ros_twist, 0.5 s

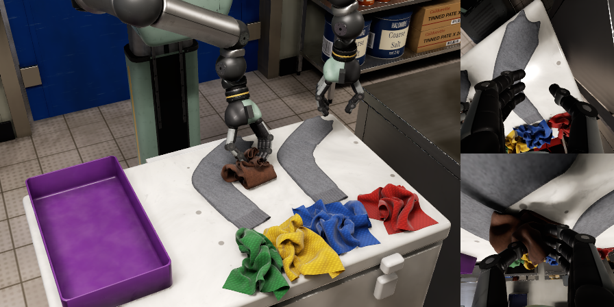R 509 15 900, 54 -1 -84, 0 100 -1, 25, tips 0 -22 143, 23 21 146, 0 20 146, -23 21 146. L 493 272 972, -1 1 -100, 58 82 0, 40, tips 0 30 145, 23 -28 147, 0 -28 147, -23 -28 147. Base. Camera 1524 -527 1780, -72 34 -60, 43 90 0

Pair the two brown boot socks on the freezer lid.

right_twist: {linear: {x: -0.010, y: -0.001, z: 0.021}, angular: {x: 0.02, y: 0.04, z: 0.00}}
right_gripper: {position: 0.021}
right_thumb: {thumb_x: 0.000, thumb_y: -0.010, thumb_z: 0.005}
right_index: {index_x: 0.000, index_y: 0.000, index_z: 0.002}
right_middle: {middle_x: 0.000, middle_y: 0.000, middle_z: 0.000}
right_ring: {ring_x: 0.000, ring_y: 0.000, ring_z: 0.002}
left_twist: {linear: {x: 0.000, y: 0.000, z: 0.000}, angular: {x: 0.00, y: 0.00, z: 0.00}}
left_gripper: {position: 0.040}
left_thumb: {thumb_x: 0.000, thumb_y: 0.000, thumb_z: 0.000}
left_index: {index_x: 0.000, index_y: 0.000, index_z: 0.000}
left_middle: {middle_x: 0.000, middle_y: 0.000, middle_z: 0.000}
left_ring: {ring_x: 0.000, ring_y: 0.000, ring_z: 0.000}
cmd_vel: {linear: {x: 0.000, y: 0.000}, angular: {z: 0.000}}
